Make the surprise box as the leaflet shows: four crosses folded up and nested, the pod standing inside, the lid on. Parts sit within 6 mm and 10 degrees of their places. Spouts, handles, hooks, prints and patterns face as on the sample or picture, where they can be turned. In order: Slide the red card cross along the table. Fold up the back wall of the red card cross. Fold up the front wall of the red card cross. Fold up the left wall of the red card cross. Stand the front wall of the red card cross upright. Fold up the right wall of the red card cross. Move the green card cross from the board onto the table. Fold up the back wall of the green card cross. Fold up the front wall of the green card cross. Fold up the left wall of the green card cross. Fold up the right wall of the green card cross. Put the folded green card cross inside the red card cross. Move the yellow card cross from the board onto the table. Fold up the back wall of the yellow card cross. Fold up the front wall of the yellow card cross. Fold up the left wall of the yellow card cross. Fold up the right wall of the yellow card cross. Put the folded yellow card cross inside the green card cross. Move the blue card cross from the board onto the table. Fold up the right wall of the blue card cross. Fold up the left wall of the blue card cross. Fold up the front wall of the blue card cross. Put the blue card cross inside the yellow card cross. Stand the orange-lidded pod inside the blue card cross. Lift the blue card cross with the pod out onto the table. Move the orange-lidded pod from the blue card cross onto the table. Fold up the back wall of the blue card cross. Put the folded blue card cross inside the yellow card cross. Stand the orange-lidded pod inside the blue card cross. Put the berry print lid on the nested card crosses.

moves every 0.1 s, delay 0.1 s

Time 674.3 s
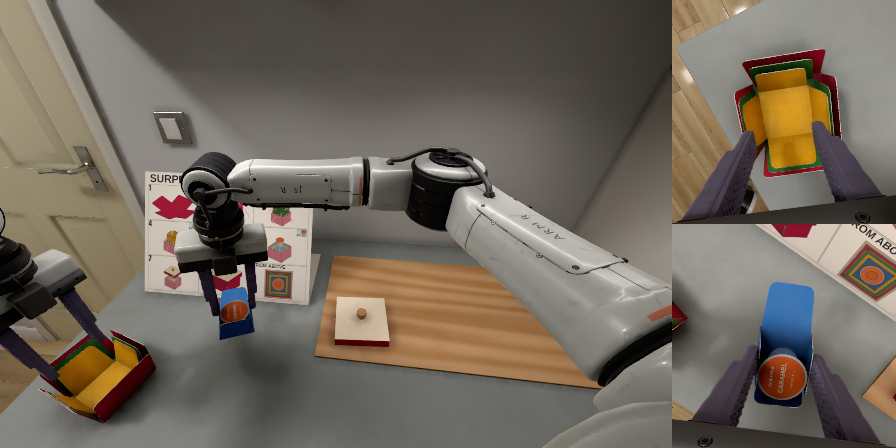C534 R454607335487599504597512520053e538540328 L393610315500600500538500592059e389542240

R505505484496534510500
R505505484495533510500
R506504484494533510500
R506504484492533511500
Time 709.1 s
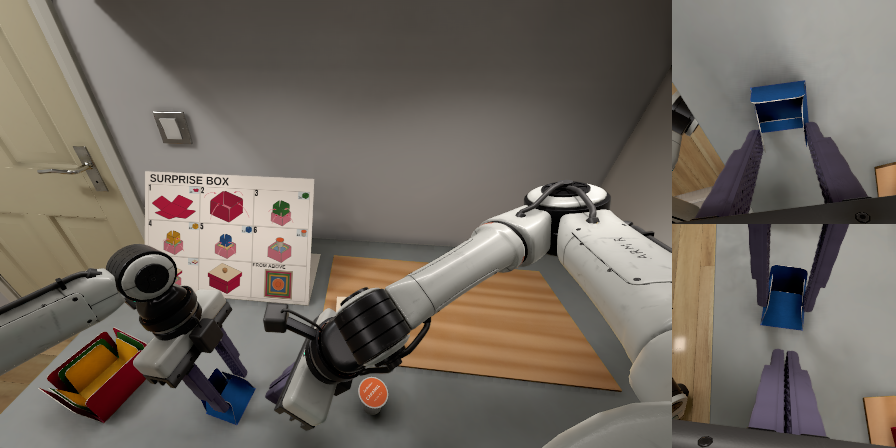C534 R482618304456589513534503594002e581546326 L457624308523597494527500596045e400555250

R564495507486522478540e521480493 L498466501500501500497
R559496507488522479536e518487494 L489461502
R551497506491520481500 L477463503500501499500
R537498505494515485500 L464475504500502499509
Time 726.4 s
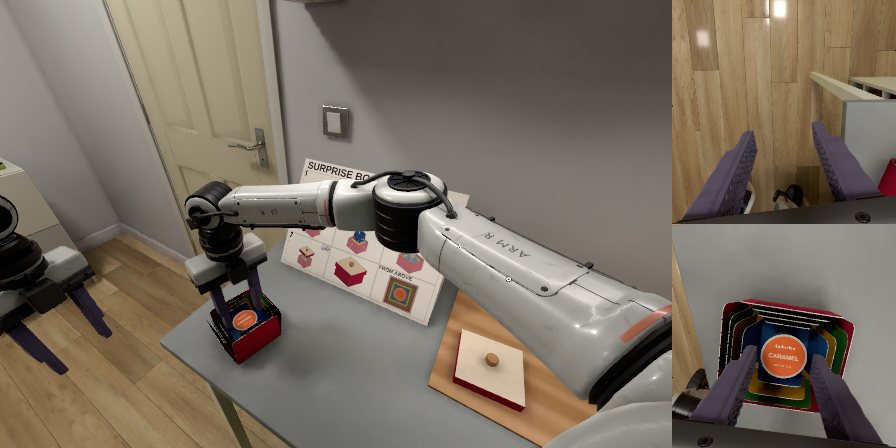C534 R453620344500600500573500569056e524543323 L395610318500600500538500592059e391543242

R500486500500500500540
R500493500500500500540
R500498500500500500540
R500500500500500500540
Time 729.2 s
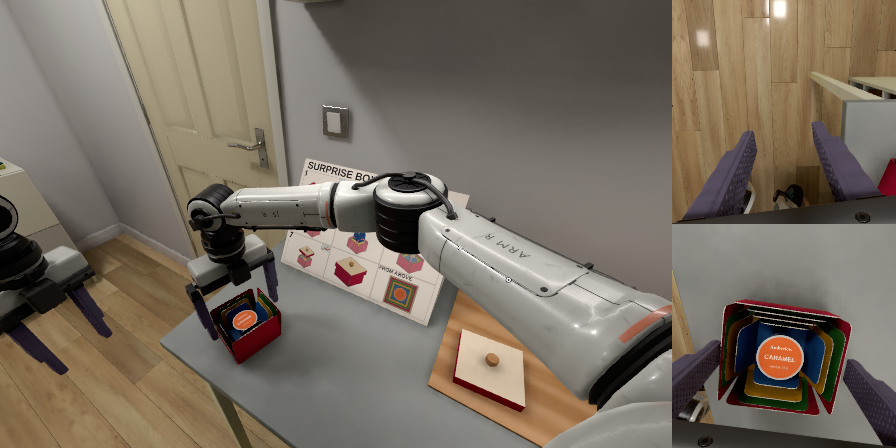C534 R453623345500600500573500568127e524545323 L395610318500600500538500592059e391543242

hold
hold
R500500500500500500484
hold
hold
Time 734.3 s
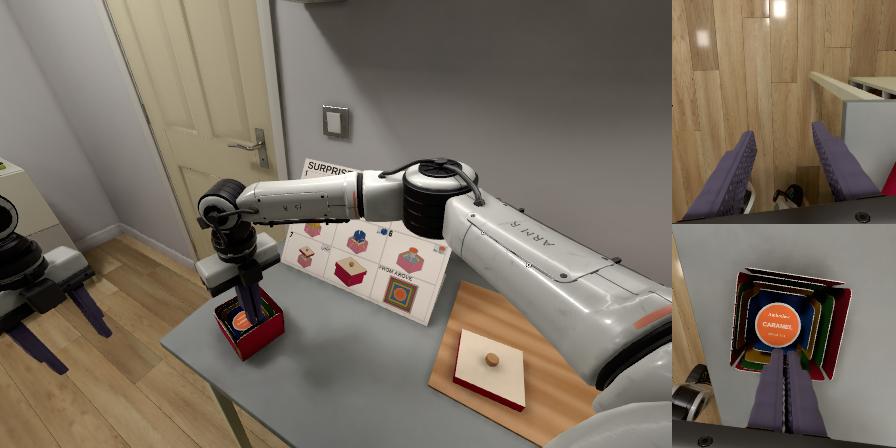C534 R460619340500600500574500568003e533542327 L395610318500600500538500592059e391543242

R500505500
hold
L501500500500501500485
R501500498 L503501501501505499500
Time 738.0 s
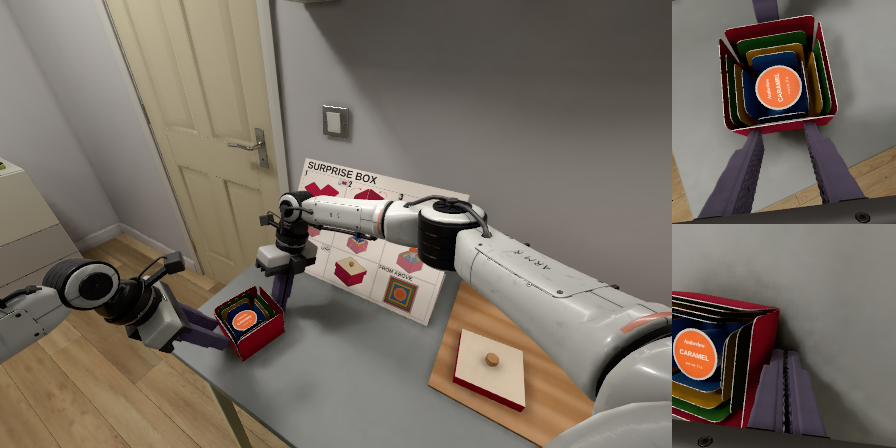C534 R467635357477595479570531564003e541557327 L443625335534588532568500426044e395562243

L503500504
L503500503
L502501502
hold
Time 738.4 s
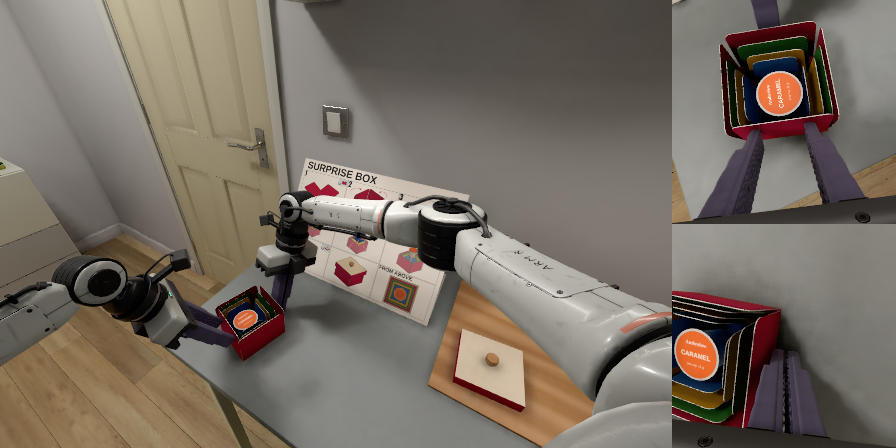C534 R467635357477595479570531564003e541557327 L445625337534588532568500426044e396562244

L501500500
hold
hold
hold
L501501501
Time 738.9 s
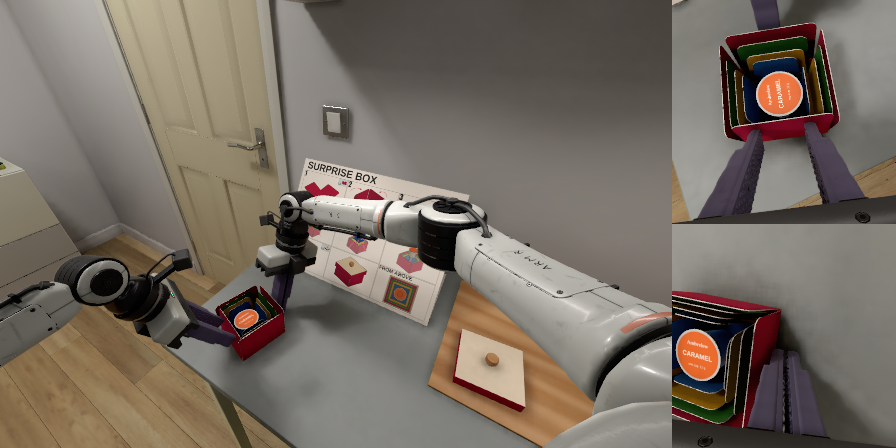C534 R467635357477595479570531564003e541557327 L445625337534588532568500426044e397562244

L502501502
L502501502
L502500501
L501500501
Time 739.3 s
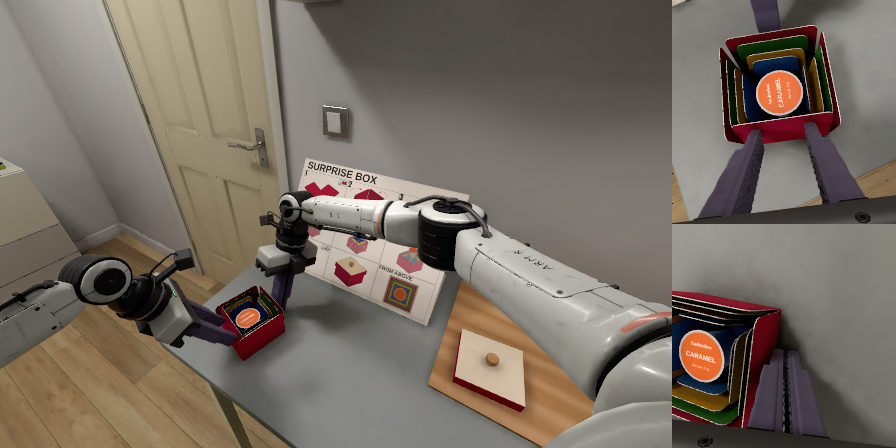C534 R467635357477595479570531564003e541557327 L446626338534588532568500426044e397562245

L501501501
hold
L500500500
L499499499
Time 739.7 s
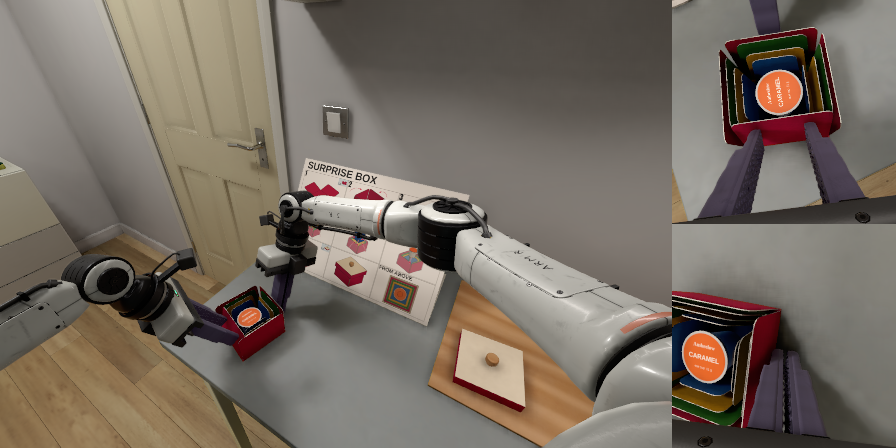C534 R467635357477595479570531565003e541557327 L446626338534588532568500426044e398562245

L497499498
L496499497
L497499496
L497499496
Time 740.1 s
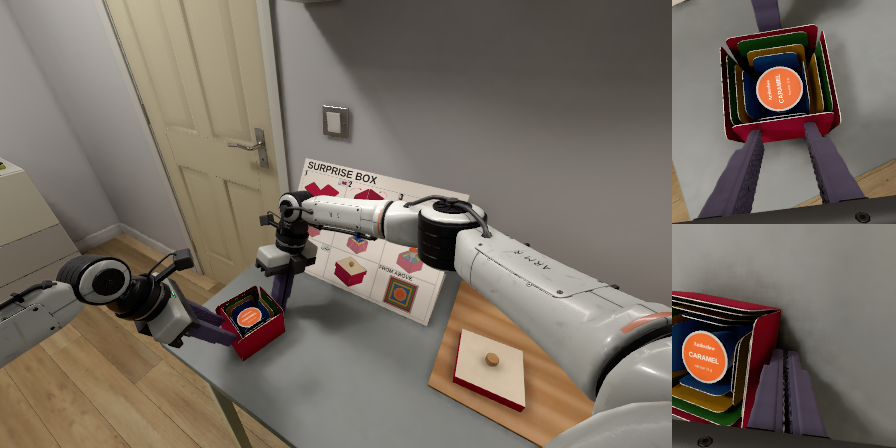C534 R467635357477595479570531565003e541557327 L445625337534588532568500426044e396562244

L496500497
L496500497
L497500497
L497499496
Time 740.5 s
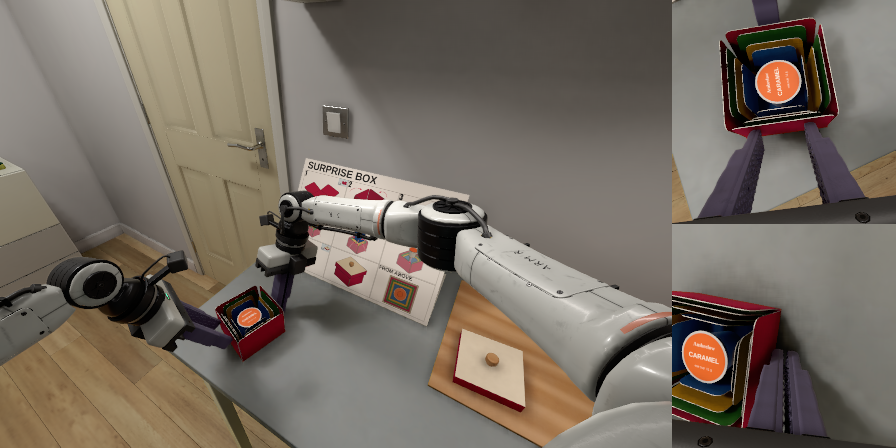C534 R467635357477595479570531564003e541557327 L443625336534588532568500426044e395562243

L496499496
L496499496
L496499496
L496498497
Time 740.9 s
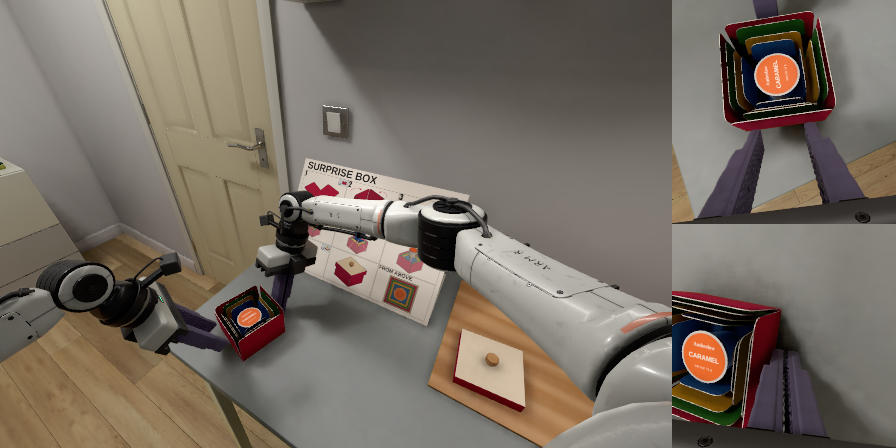C534 R467635357477595479570531564003e541557327 L442625334534588532568500426044e394562241

L497499498
L499499499
hold
hold
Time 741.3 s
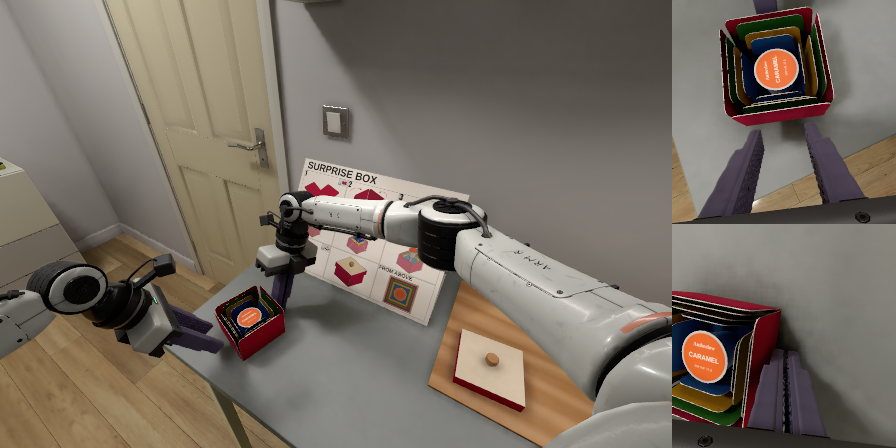C534 R467635357477595479570531564003e541557327 L441624333534588532568500426044e393562240

R501498501 L499500500
R504492504 L495499496499500500500e496494497
R511486506500501499533 L490497490499500501500e492493493
R529484500500507497500 L481493482498500503500
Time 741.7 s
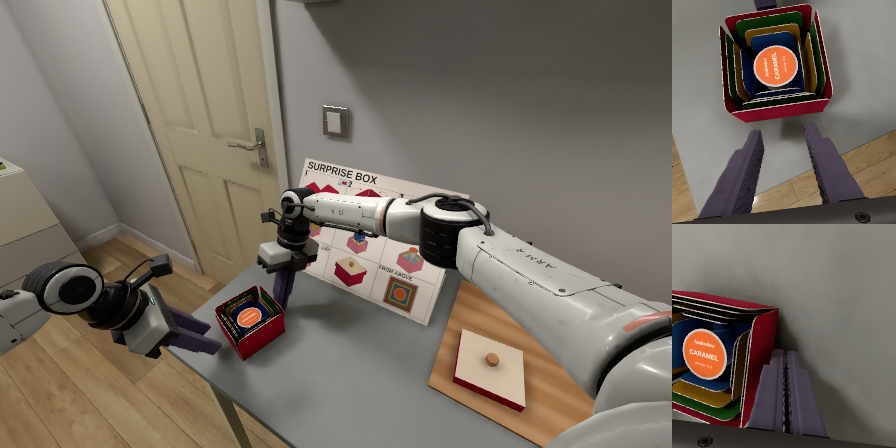C534 R469632359478595479570531564003e543555328 L438624331534589531568500426044e391560238

R547484492499513495500 L474491476497500503500
R558487485499517494500e565485502 L470489472496500504500
R561491480499519493500e564485496 L469490470496500504500
R562493478499519493500e561487490 L472491473496500503500
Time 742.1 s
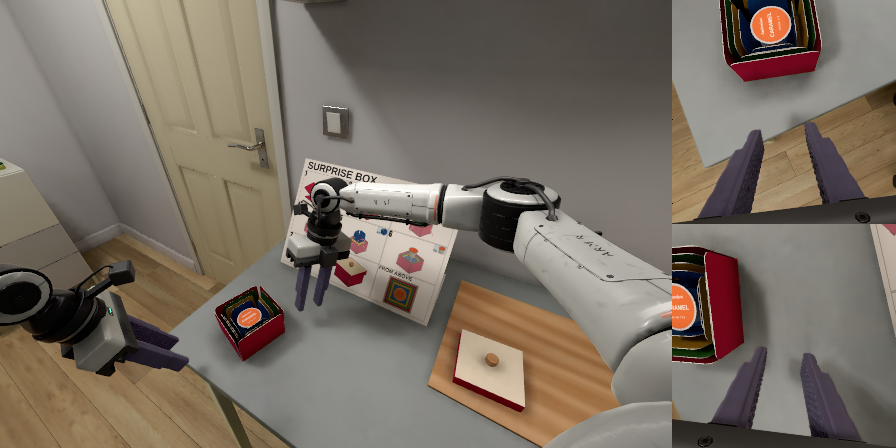C534 R489627354481597484584525548036e563551329 L427620321529592528568501427044e386557232

R562493477499519493500 L476492477496500503500
R562493478500520493500 L483494484
R562493478500520493500 L490497491499500501500
R562493477500520493500 L495499496499500501500
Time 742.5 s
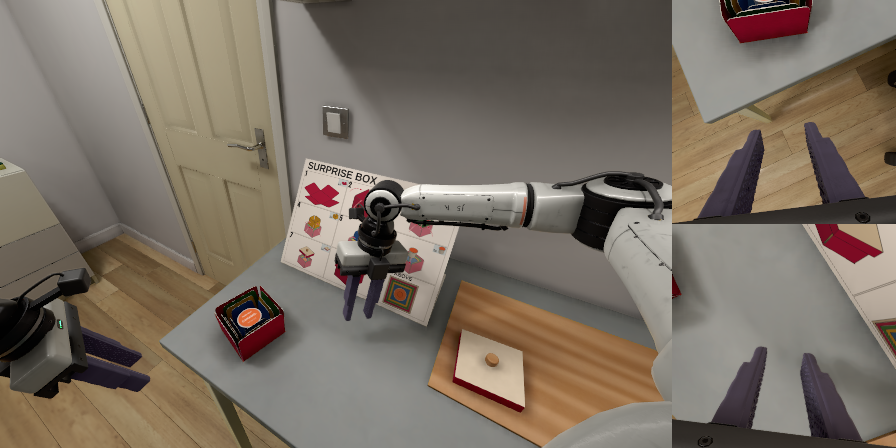C534 R519623343487599490597515517036e596545319 L417617312526594524568500427044e380554223

R562494478500520493500
R562494478500521494500
R562493478501521494500
R562493478501520494500
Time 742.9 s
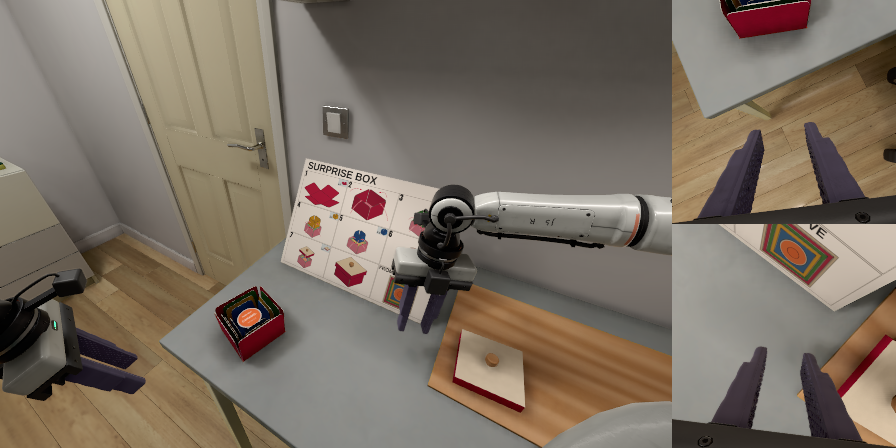C534 R547620333493600495599506486036e617542301 L417617311525594523568500427044e380554223

R560493478502519495500
R555494480502518495500e528497448
R547495483501516496500e521499454
R533496489501511497500e513500467
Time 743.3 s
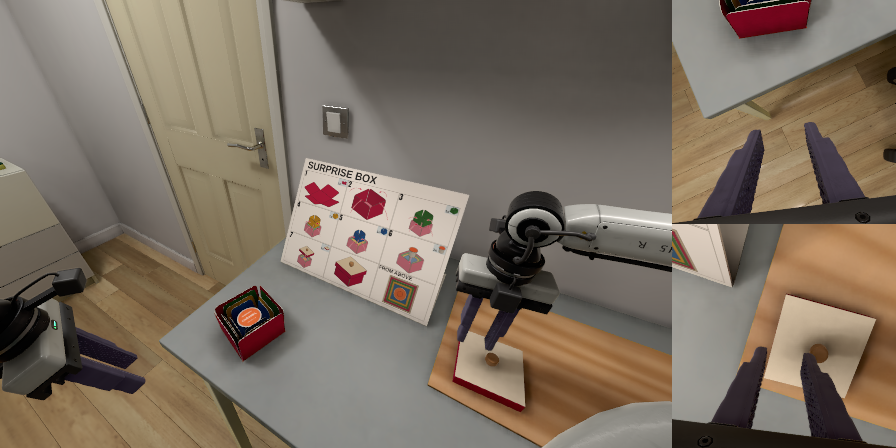C534 R571617324498600499591501459036e629540277 L417616311525594523568500427044e380553223

R519498493500506498500e506500481
R509499497500503499500
hold
hold
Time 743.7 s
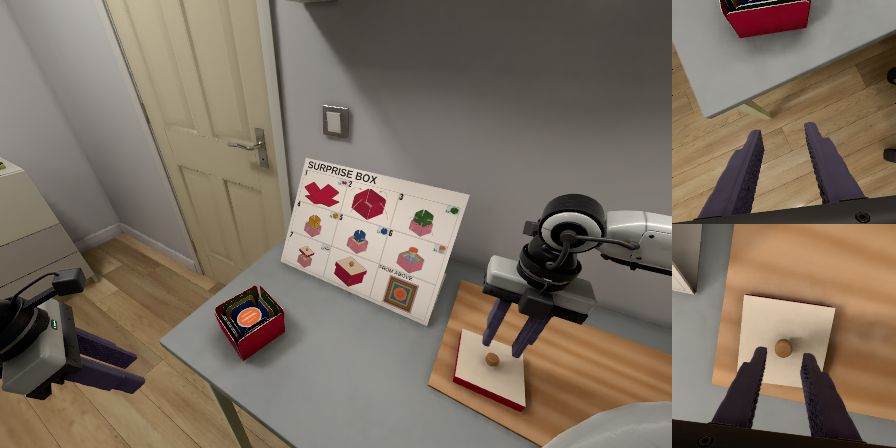C534 R576616322500600500589500454036e631540272 L417617311525594523568500427044e380553223

hold
R500506500
R500512500
R500517500
R499521500
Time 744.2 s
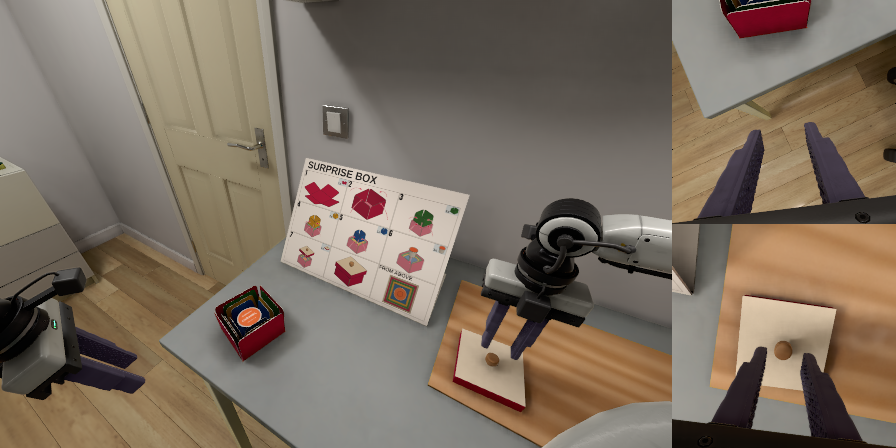C534 R576619323500600500589500454036e631540272 L417617312525594523568500427044e380553223

R500520500
R500516500
R500510500
R500506500
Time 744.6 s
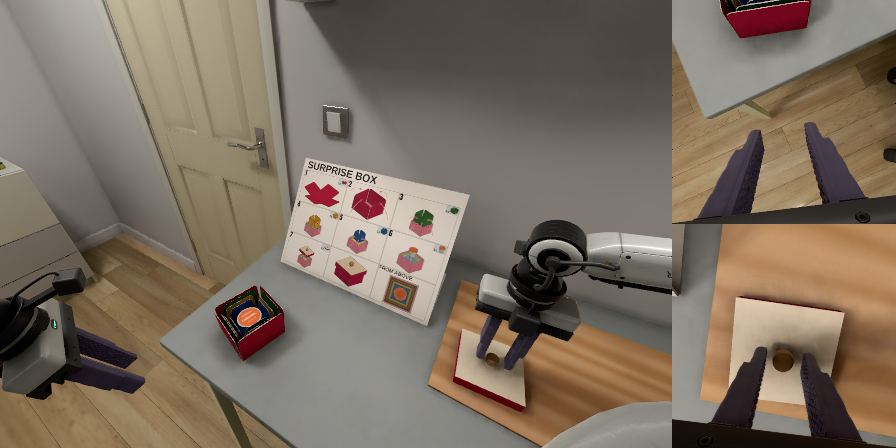C534 R576628322500600500589500454036e630539275 L417617312525594523568500427044e380553223

hold
hold
R500500500500500500497
R500500500500500500496
hold
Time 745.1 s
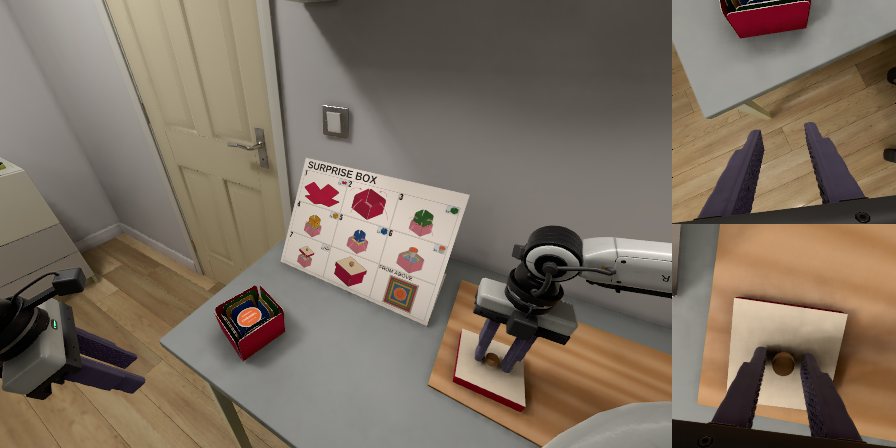C534 R576629323500600500589500454036e630539275 L417617312525594523568500427044e380553223

R500500500500500500497
hold
R500500500500500500497
hold
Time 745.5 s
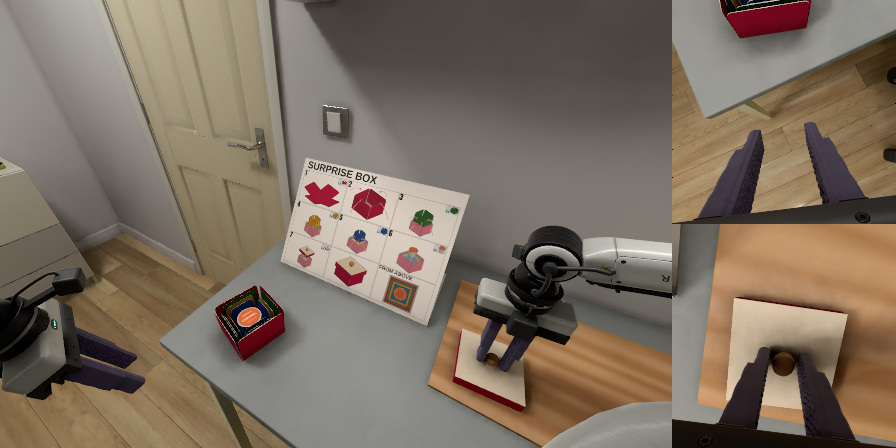C534 R576629323500600500589500454027e630539275 L417617311525594523568500427044e380553223

R500499500500500500497
hold
R500500500500500500497
hold
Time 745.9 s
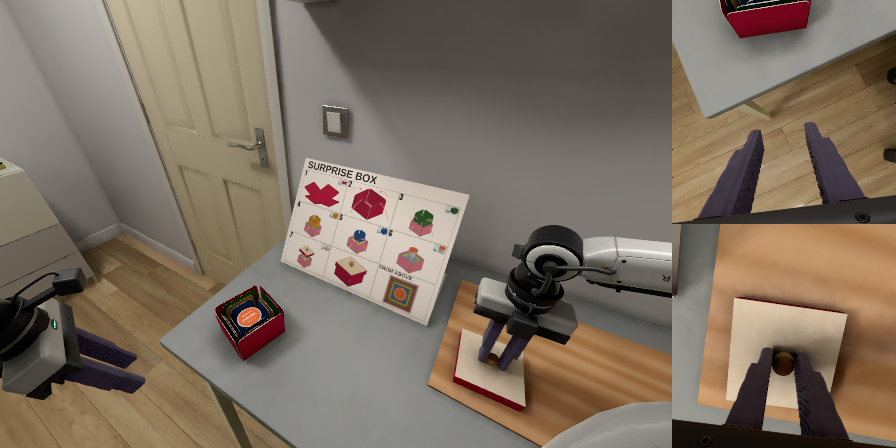C534 R576629323500600500589500454021e630539275 L417617311525594523568500427044e380553223

R500500500500500500497
hold
hold
R500500500500500500496
R500500500500500500509
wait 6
R500495500
R500487500
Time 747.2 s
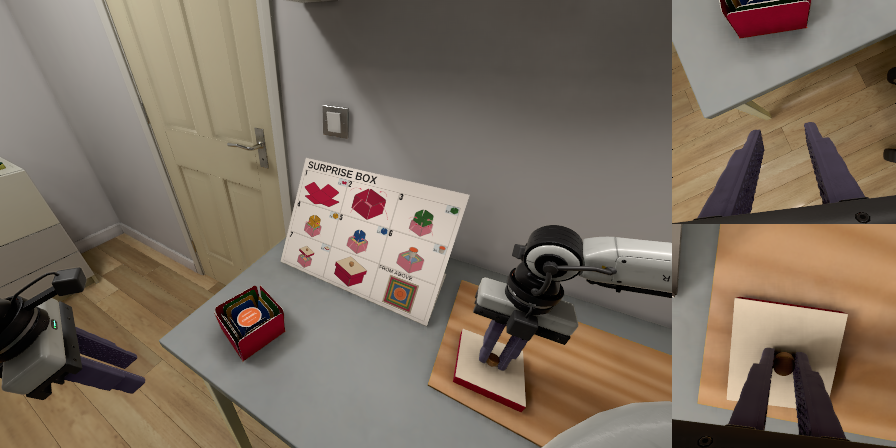C534 R576628322500600500589500454021e630539275 L417617311525594523568500427044e380553223

R500475500
R497465500e502503495
R486461502500501500500e498506508
R473464506500502500500
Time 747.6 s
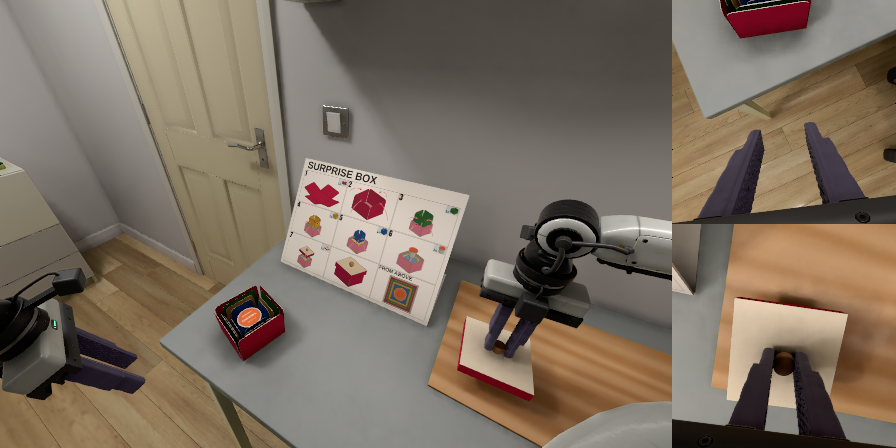C534 R573614323500600501588501453021e630541274 L417617312525594523568500427044e380553223

R460478508499503500500
R451492509499504500500
R447499510500504500500
R447500510500504500500
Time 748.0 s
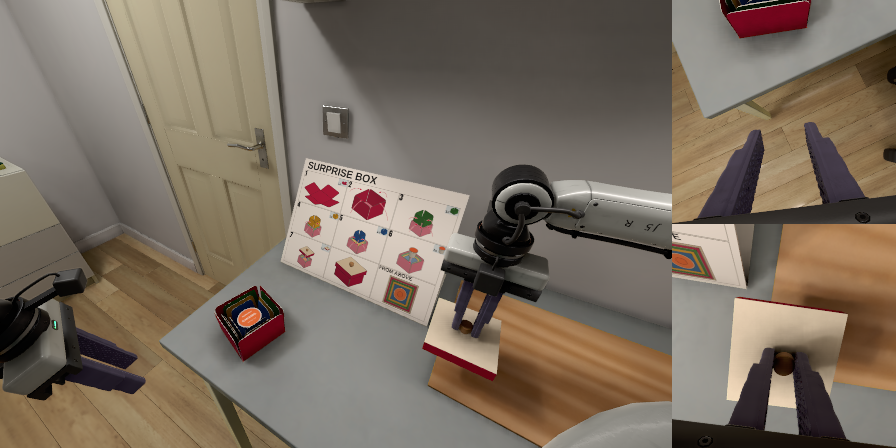C534 R553608327501600500586499448021e621541295 L417617311525594523568500427044e380553223

R447500510500505501500
R447500510500505501500
R447500510501504501500e458498538
R448500510501504501500e455498533
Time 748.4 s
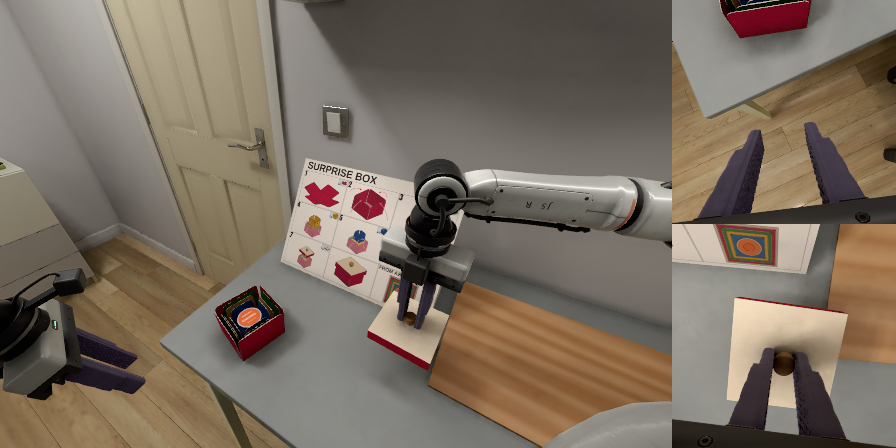C534 R530608331501600499582499442021e602541315 L417617311525594523568500427044e380553223

R448500510501504501500e454499529
R447500510500504501500e452500525
R447500510500504501500e451500521
R448500510501504501500e451498515
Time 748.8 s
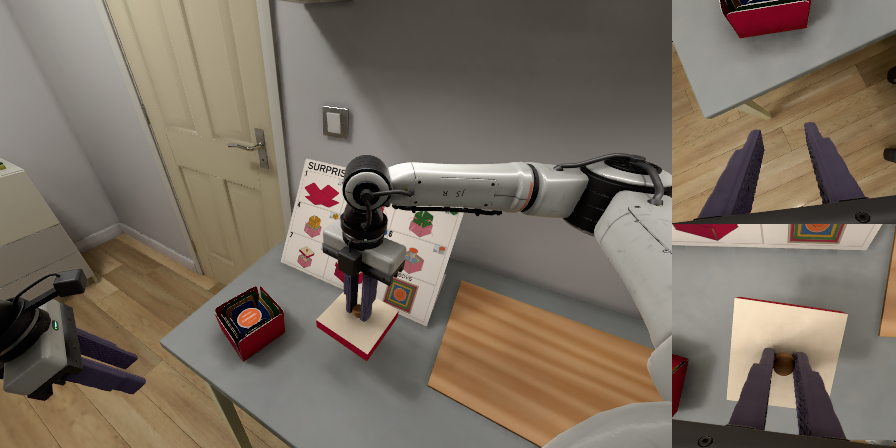C534 R509608335501600499578499438021e586541324 L417617311525594523568500427044e380553223

R448500510501504501500
R448500511501505501500
R448500511501505500500
R448500510501504500500
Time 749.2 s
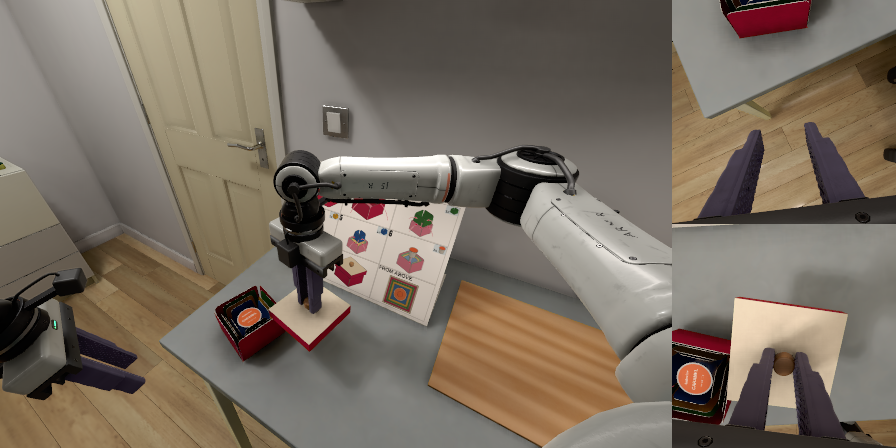C534 R483608341501600499573499431021e557540330 L417617311525594523568500427044e380553223

R449500510501504501500
R451500510501504501500
R459500509501503501500
R467500508501502501500
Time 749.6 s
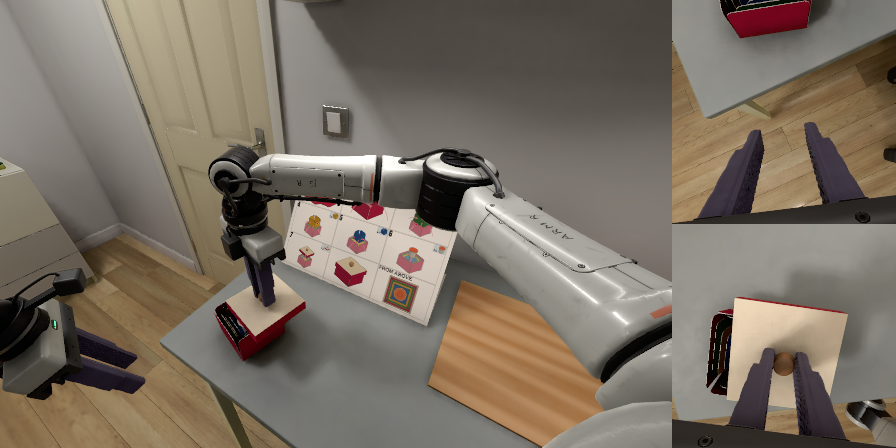C534 R462608344501600500569499427021e534540327 L417617311525594523568500427044e380553223

R478500506
R487500503500501501500
R495500502
R499500501
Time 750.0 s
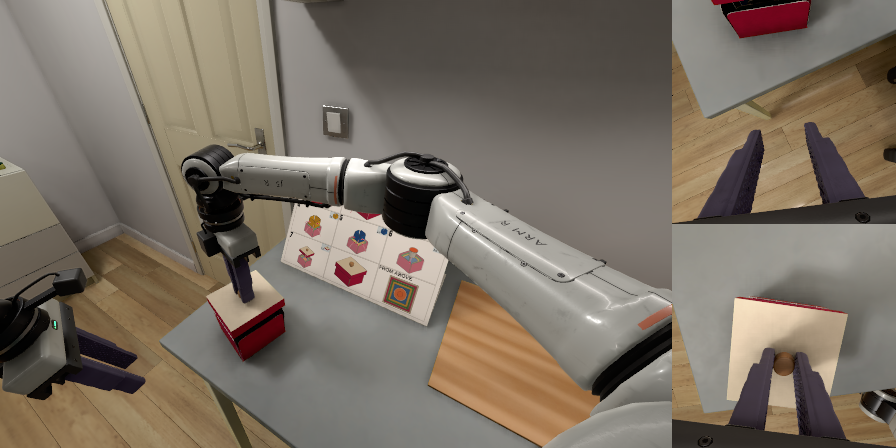C534 R455608346500600500567500426021e527540325 L417617312525594523568500427044e380553223

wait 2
R501501501
R501501503497500500500
R501501504496500500500
R500502504496500500500
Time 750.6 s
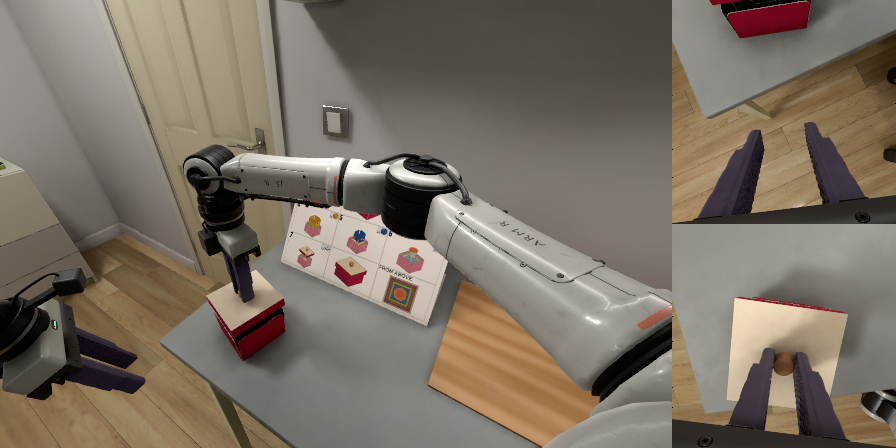C534 R455608347500600497567498426021e526541324 L417617311525594523568500427044e380553223

R500502504496500500500
R500501504496501500500
R500501504496501500500
R500502504495500500500
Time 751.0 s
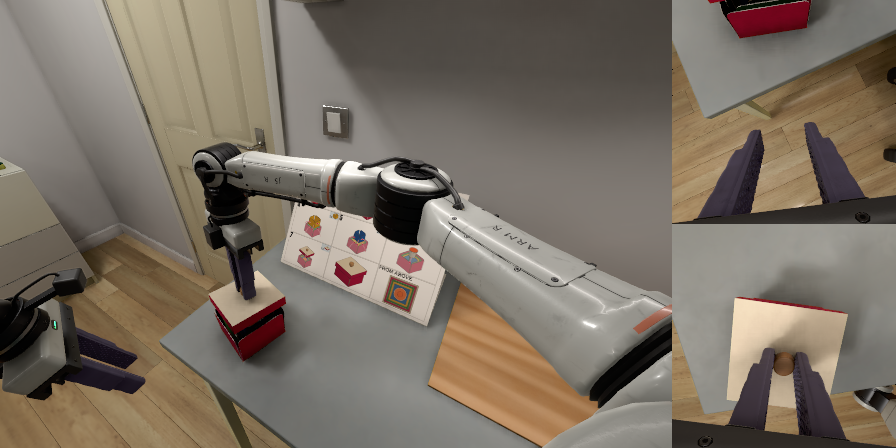C534 R455609349500600491567493426021e523542323 L417617311525594523568500427044e380553223

R501503503
R500504501499500500500
R500505501
R500506500
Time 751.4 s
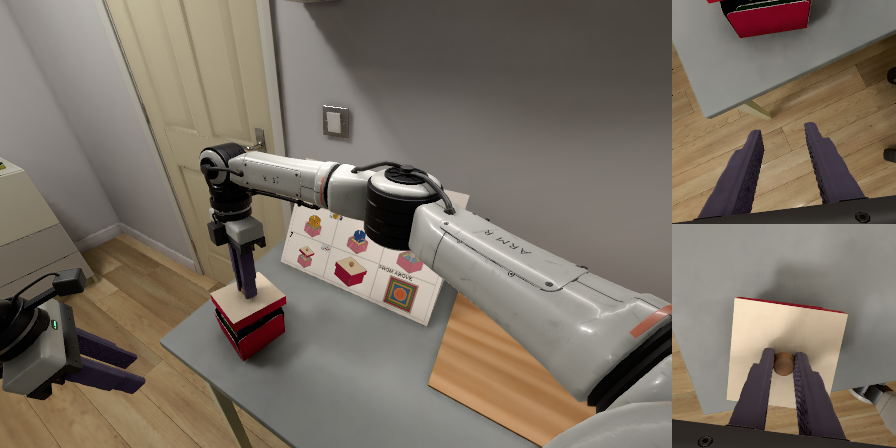C534 R455610350500599487567490426021e521543322 L417617311525594523568500427044e380553223

R500506500
R500505500
R500502497
R500500495
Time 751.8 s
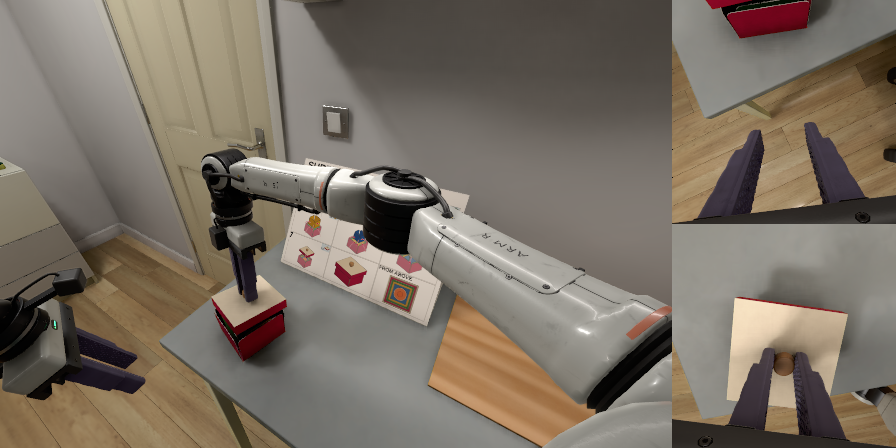C534 R455613350500599486567490426021e521544322 L417617311525594523568500427044e380553223

R500500494
R500500494
R499500494
R499500495
